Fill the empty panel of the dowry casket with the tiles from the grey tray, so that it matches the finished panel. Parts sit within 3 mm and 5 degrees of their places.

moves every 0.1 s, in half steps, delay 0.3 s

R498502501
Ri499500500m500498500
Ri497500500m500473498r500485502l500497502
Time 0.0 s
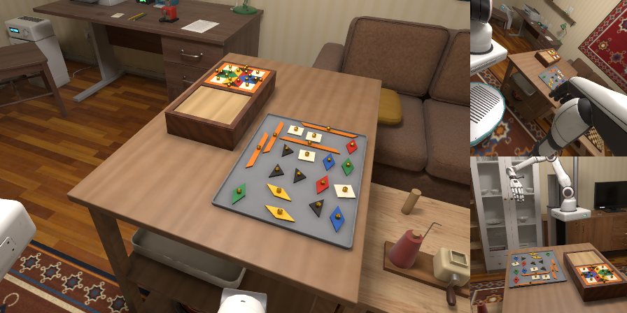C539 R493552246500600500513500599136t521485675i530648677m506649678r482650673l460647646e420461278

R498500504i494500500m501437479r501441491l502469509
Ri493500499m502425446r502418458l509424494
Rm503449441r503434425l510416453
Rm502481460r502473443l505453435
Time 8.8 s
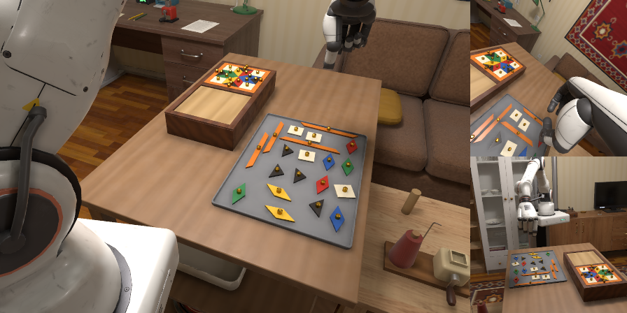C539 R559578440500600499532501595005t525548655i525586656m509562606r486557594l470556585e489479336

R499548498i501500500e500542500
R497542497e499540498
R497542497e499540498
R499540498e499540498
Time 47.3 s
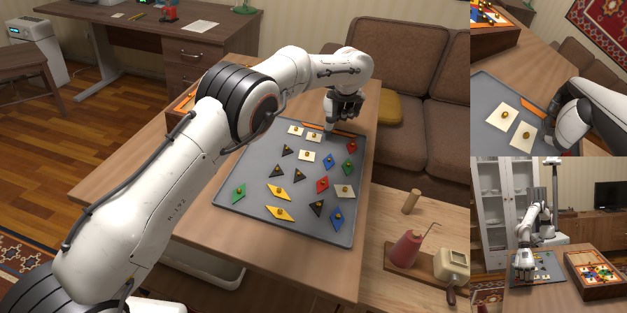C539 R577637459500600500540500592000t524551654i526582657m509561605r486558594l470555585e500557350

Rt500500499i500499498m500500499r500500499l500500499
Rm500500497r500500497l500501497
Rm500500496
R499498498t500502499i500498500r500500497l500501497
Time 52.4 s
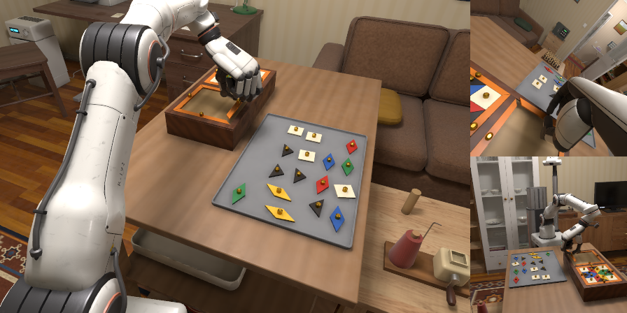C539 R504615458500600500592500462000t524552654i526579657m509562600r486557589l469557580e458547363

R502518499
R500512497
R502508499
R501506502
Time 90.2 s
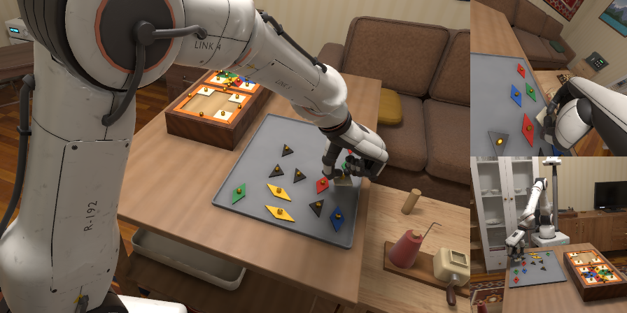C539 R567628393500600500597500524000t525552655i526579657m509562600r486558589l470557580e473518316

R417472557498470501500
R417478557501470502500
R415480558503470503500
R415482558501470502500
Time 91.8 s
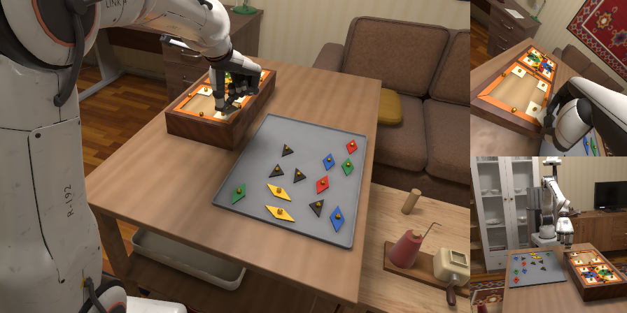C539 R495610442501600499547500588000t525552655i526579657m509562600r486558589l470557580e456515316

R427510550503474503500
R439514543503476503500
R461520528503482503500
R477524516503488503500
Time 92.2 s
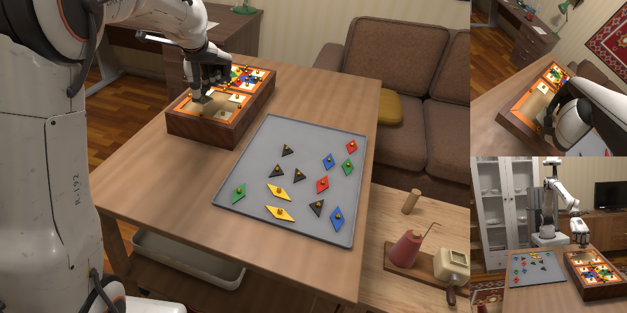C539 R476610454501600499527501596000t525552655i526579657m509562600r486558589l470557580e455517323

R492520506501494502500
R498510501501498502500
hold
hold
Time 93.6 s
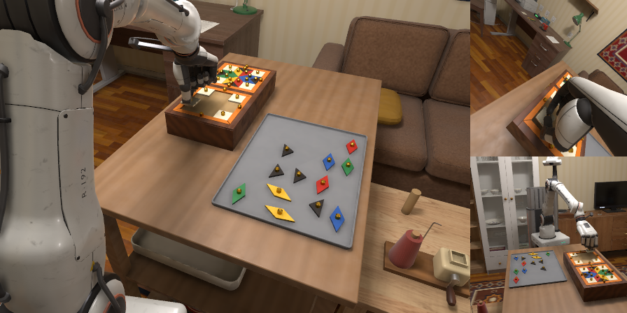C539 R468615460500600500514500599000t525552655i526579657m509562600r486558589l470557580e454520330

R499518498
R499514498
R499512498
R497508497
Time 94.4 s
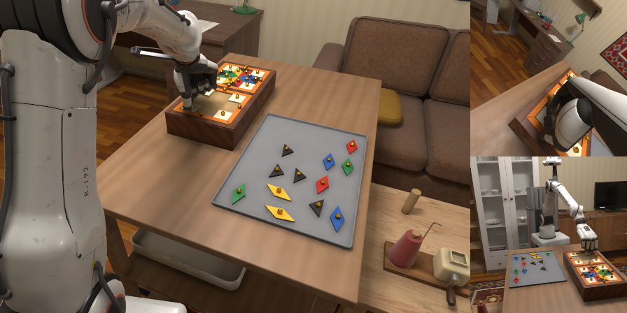C539 R468620460501600499513501599000t525552655i526579657m509562600r486558589l470557580e455521331

R497502497t500499500i500501500
Rt501498500i500501500
Rt501497500i500502500
Rt500497500i499503500
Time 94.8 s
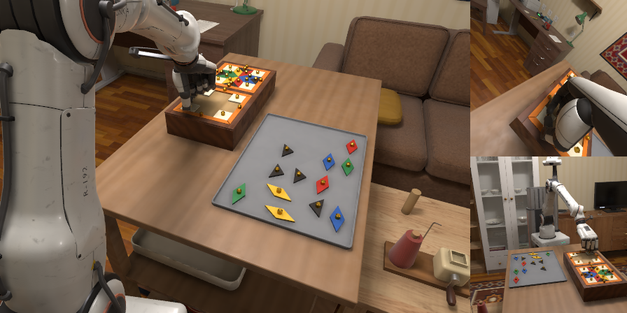C539 R468620459501600499513501599000t524552655i526579657m509562600r486558589l470557580e454520331

Rt500496500i499505500m500500501r500500501l500500501
Rt500498500m500500503r500500503l500499502
Rl500500502
Rm499500503r500500503l500500502
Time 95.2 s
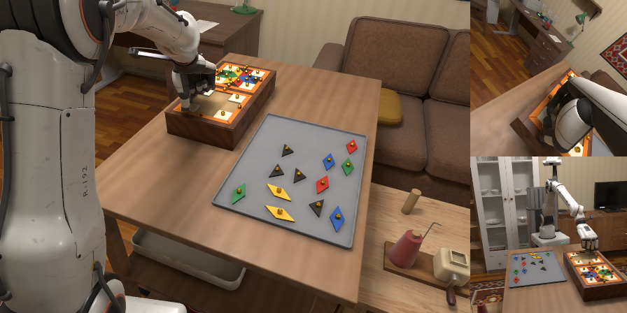C539 R467620459501600499513501599001t525549655i525582657m509562600r486558589l470557580e454520331

Ri500500499m499500503l501500502
Rr500500502
Rl501499501
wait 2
R500488497
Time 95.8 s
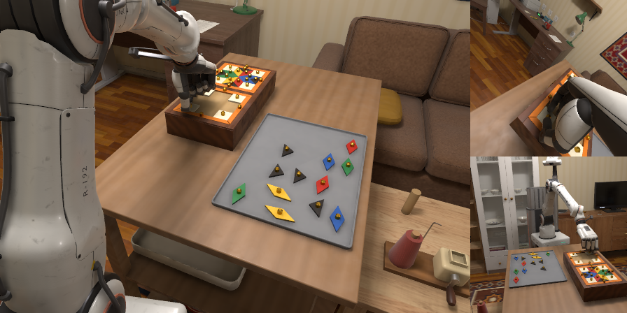C539 R467620459501600499513501599005t525548655i525586657m509561605r486557594l470555584e454520331

R503472495
R516458484500498500500
R531456469500496500500
R551466449500494500500
R567482431498492501500
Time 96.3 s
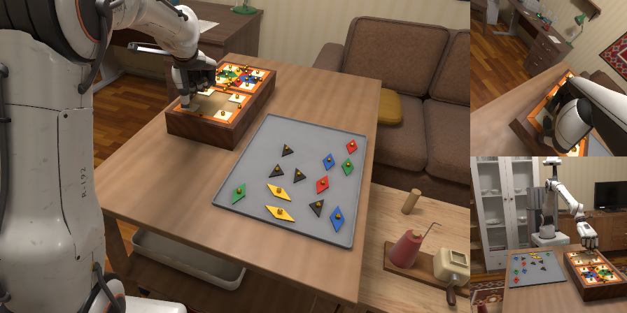C539 R468616459501600499513501599005t525548655i525586657m509561605r486557594l470555584e454520330

R573498426498492501500
R576508423498492501500
R575514421498492501500i501500500
R574518423498492501500
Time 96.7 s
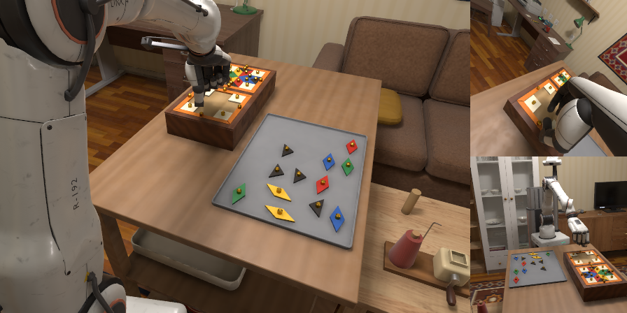C539 R480610447501600500508500600005t525548655i525586657m509561605r486557594l470555584e456516321

R572520427499490498500
R573522426499490498500i499499500
R575524424497492500500
R572526424498492501500
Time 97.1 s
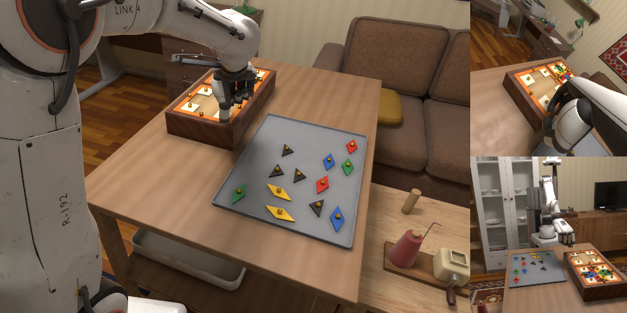C539 R496613431500600500501500600005t525548655i526586657m509561605r486557594l470555584e458514312

R573528426498492501500
R570528428497492500500
R572528427497492500500
R569528427497492500500
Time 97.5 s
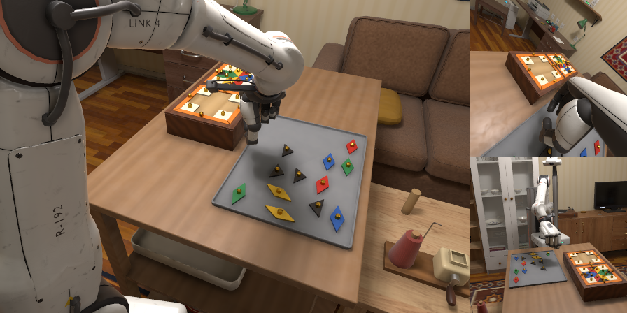C539 R512618415500600501494499600005t525548655i525586657m509561605r486557594l470555584e461514308

R572532427497490500500
R572534427497490500500
R570532428497492500500
R567532431497492500500
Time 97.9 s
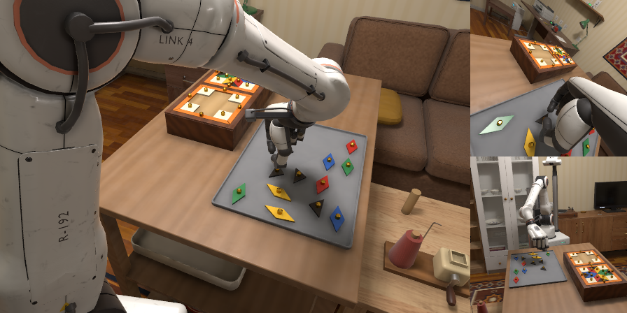C539 R528623400500600501488499599005t525548655i525586657m509561605r486557594l470555584e466514308

R559530437499492498500
R550528448499494498500i501500500
R538522461497496500500
R525518474497496500500
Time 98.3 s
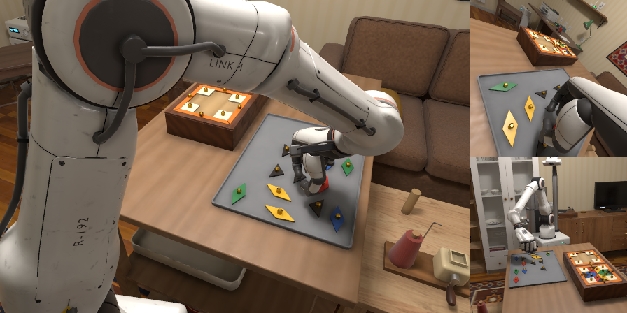C539 R544630385500600501482499598005t525548655i525586657m509561605r486557594l470555584e476517308

R513512487i499500500
R505508493
hold
hold
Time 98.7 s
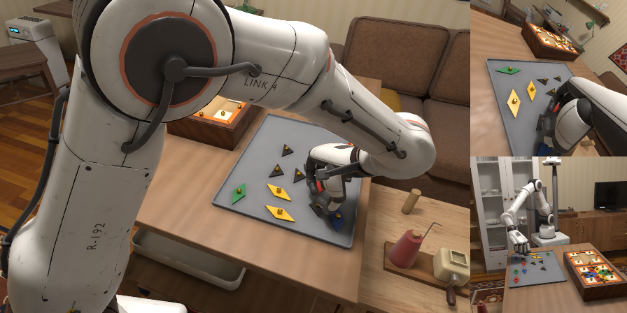C539 R551634377500600501478499598005t525548655i526586657m509561605r486557594l470555584e483520308

hold
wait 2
R496502501
hold
hold
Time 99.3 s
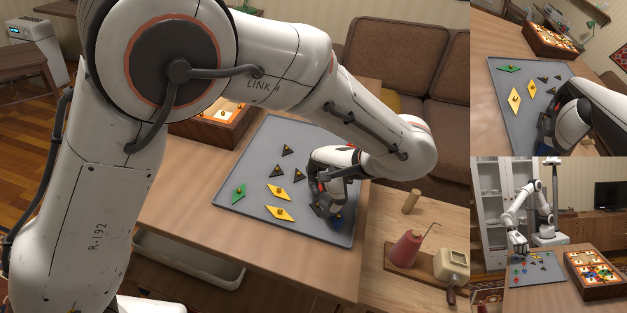C539 R552634377500600500478500598005t525548655i525586657m509561605r486557594l470555584e484520309

hold
R497506500
R496512501
R497516500
R499514498t500503500i500497500
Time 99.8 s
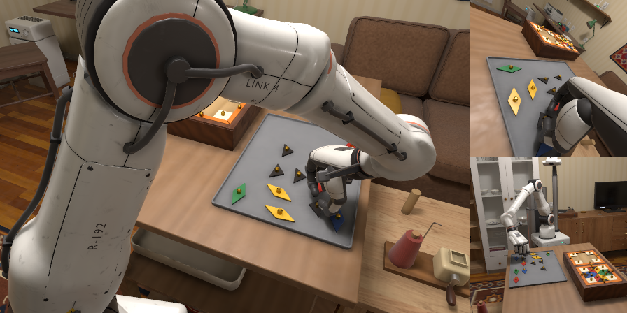C539 R551635377500600500478500598005t525548655i525586657m509561605r486557594l470555584e483520309

R499510498t500505500i501495500
R498508501t500505500i501494500
Rt500504500i501494500
Rt499503500i500494500
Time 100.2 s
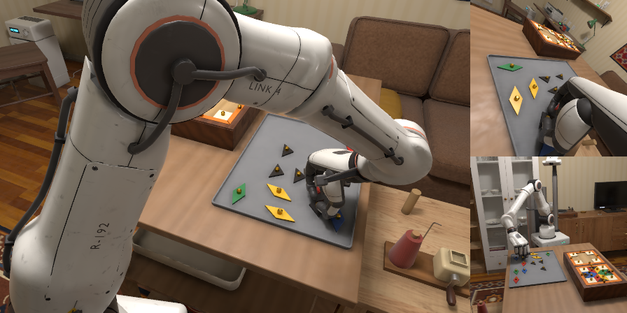C539 R551637377500600500478500598004t525548655i525585657m509561605r486557594l470555584e484520309

R499500498t500499499i500499499
Rt500500498i500498498m500501498r500500498l500500499
R499502498m500501497r500500497l500501497
Rt500503499i500497499m500500496r500500496
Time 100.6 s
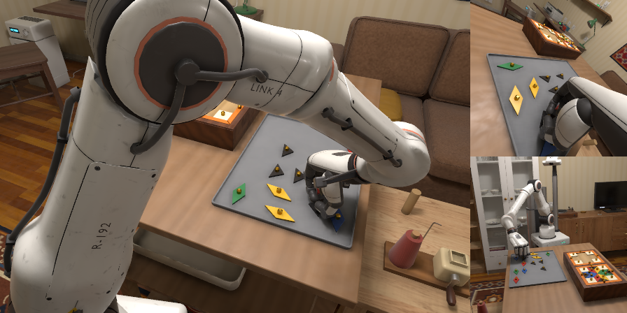C539 R551638377500600500478500598000t524553656i526580658m509561605r486557594l470555584e485521309

R499500498r500501497l501501498
R497488500m500500498
R497474503l501500499
R492458512
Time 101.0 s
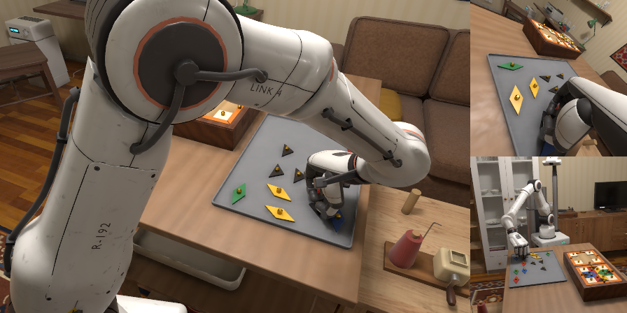C539 R551638377500600500478500598000t524552654i526579657m509562602r486557591l469556582e485521309

R487446524
R472442544
R462448563
R454460575
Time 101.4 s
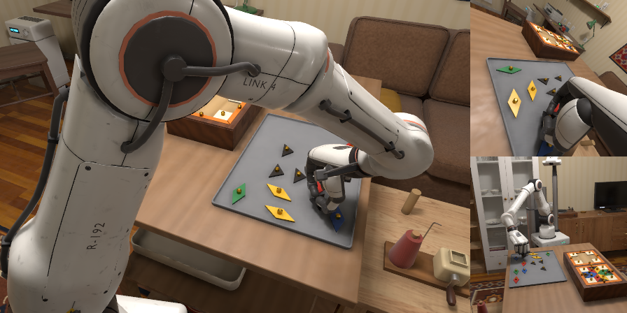C539 R550633378500600500478500598000t524552655i526579657m509562600r486558589l470556581e482519308

R450466581
R449474582
R450478584
R450482584
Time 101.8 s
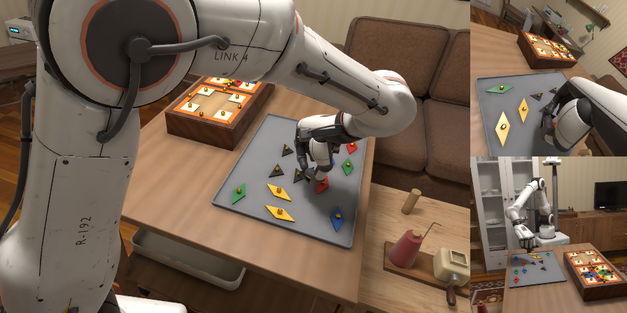C539 R543621391500600499478501598000t524552655i526579657m509562600r486558589l470556581e476517309

R447484583
R447486583
R450490584
R450492584
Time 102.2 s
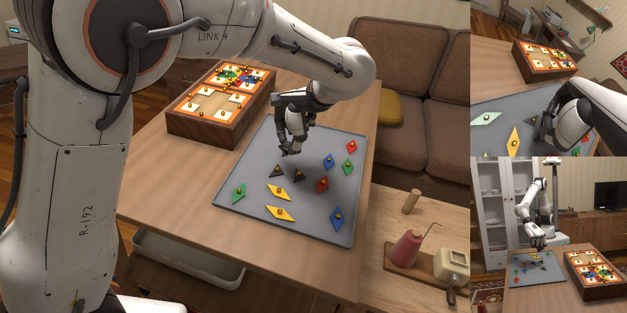C539 R532616409500600499478501598000t524552655i526579657m509562600r486558589l470556581e473517314

R450492584
R447494583
R449496585
R449498585
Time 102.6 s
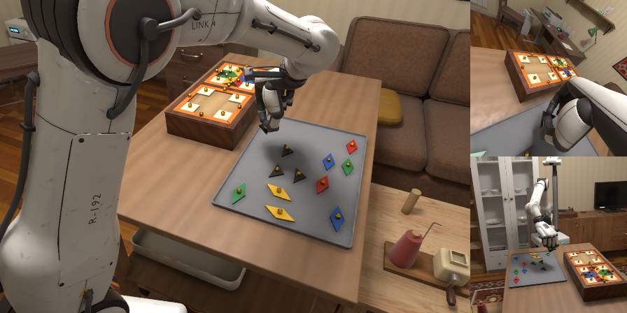C539 R520613427500600499478501598000t524552655i526579657m509562600r486558589l470556581e471519320

R449502582
R455504571
R465508561
R475510545
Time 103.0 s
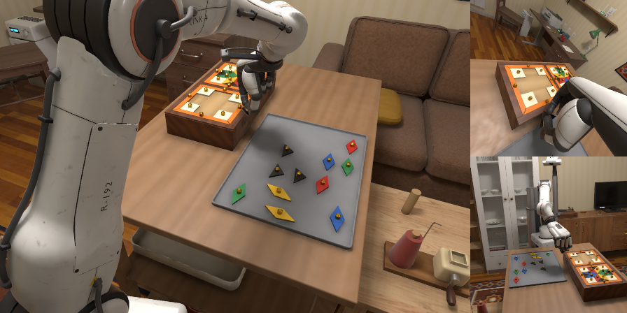C539 R509612446500600499478501598000t524552655i526579657m509562600r486558589l470556581e471522330

R483514527
R492512512
R500510503
hold
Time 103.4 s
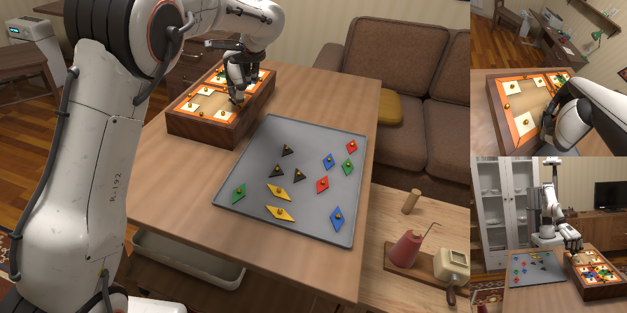C539 R500613459500600499478501598000t524552655i526579657m509562600r486558589l470556581e470527338

R500502497502500499500
hold
hold
hold
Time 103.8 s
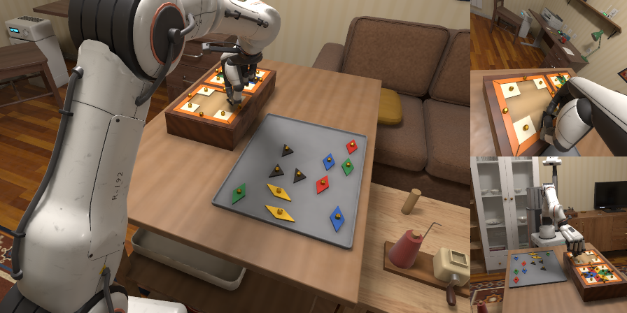C539 R499615461500600499478500598000t524552655i526579657m509562600r486558589l470556581e470528339

hold
hold
R500502497
R502502496
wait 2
R499500498
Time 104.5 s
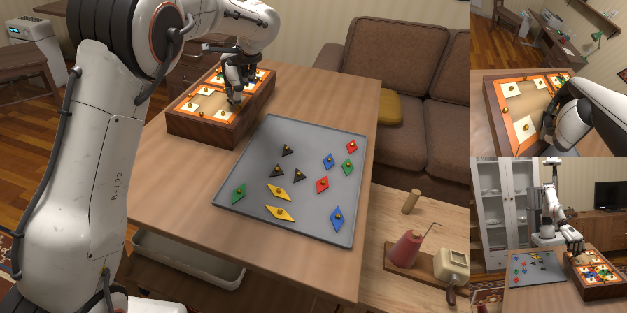C539 R499615461500600500478500598000t524552655i526579657m509562600r486558589l470556581e470527339

hold
R500504500
R500512500501502502500
R502518499
R500518497
R500516497
